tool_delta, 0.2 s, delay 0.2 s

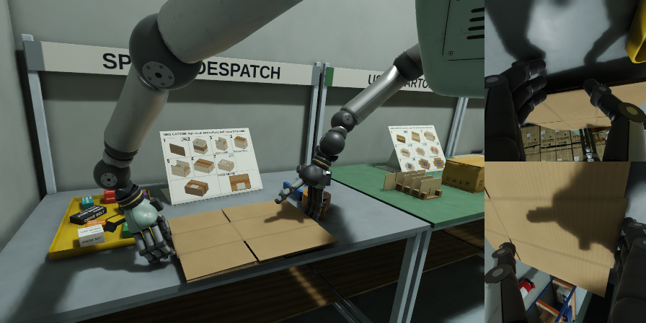R 185 348 777, -45 87 -19, 80 49 35, 126, tips 0 -76 145, 23 74 147, 0 74 146, -23 74 147. L -190 393 614, 42 89 19, -12 -15 98, 47, tips 0 33 145, 23 -32 147, 0 -32 147, -23 -32 147. Base. Camera 1247, 1 25 97, 100 -3 0

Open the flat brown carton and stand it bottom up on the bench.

R501491504490500499491t500500500i500494502m500494503r500493503 L491503491498492502503t500503501i500501500m500500501r500500501 B500500500
